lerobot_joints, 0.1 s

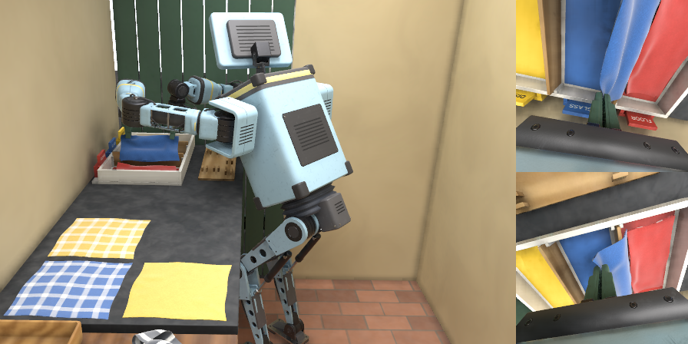R joints 120 -8 -80 72 81 -93 39, 499 142 937, 11 11 -99, -66 75 1, 2. L joints 126 36 -91 75 -94 93 -100, 635 270 939, 10 8 -99, -66 75 0, 2. Torso joints 360. Base. Camera -1089 1449 1569, 60 -71 -36, -76 -65 3
{"right_j1.pos": 119.8, "right_j2.pos": -8.4, "right_j3.pos": -79.7, "right_j4.pos": 72.3, "right_j5.pos": 81.2, "right_j6.pos": -92.8, "right_j7.pos": 38.8, "right_grip.pos": 2, "left_j1.pos": 126.4, "left_j2.pos": 36.1, "left_j3.pos": -90.5, "left_j4.pos": 75.2, "left_j5.pos": -93.6, "left_j6.pos": 92.6, "left_j7.pos": -99.9, "left_grip.pos": 2, "t1.pos": 360.5, "forward.pos": 0.0, "left.pos": 0.0, "turn_left.pos": 0.0}

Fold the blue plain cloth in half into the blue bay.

{"right_j1.pos": 118.6, "right_j2.pos": -7.2, "right_j3.pos": -80.3, "right_j4.pos": 72.5, "right_j5.pos": 80.4, "right_j6.pos": -91.8, "right_j7.pos": 37.2, "right_grip.pos": 3, "left_j1.pos": 125.2, "left_j2.pos": 34.1, "left_j3.pos": -90.8, "left_j4.pos": 73.2, "left_j5.pos": -94.6, "left_j6.pos": 90.8, "left_j7.pos": -99.9, "left_grip.pos": 3, "t1.pos": 360.5, "forward.pos": -0.1, "left.pos": 0.1, "turn_left.pos": 0.0}
